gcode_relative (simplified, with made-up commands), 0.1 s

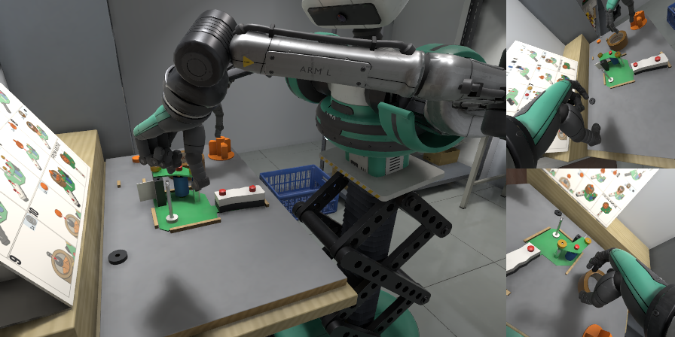R 408 -159 146, 0 7 -100, 99 16 1, 50, tips 15 14 124, 24 79 126, 6 80 126, -10 40 66, -21 39 60. L 526 199 212, 1 -1 -100, -35 94 -1, 37, tips 15 -11 113, 15 -83 114, 7 -44 74, -10 -40 66, -21 -39 60. Base. Camera 587 643 440, -33 -84 -43, -93 36 -1

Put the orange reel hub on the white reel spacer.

T1 G91 G1 X-6.3 Y-12.7 Z-1.0 A0.3 B0.4 C6.9 S50.1
T2 G91 G1 X0.0 Y0.0 Z0.0 A0.0 B0.0 C0.0 S37.1
